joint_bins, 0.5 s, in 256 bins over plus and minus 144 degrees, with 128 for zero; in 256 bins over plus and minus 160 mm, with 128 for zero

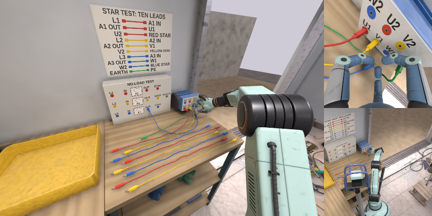R joints 45 24 78 67 58 -7, 606 -317 910, 74 23 -63, 34 -94 5, 19, tips 0 -18 132, 15 9 133, -15 9 133. Torso joints 40. Base. Head -24 30. Camera 100 173 1307, 79 -35 -51, -41 -91 0

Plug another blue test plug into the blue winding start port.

128 121 132 122 123 134 35 128 128 128 128 128 128 128 128 128 128 128 128 128 128 128
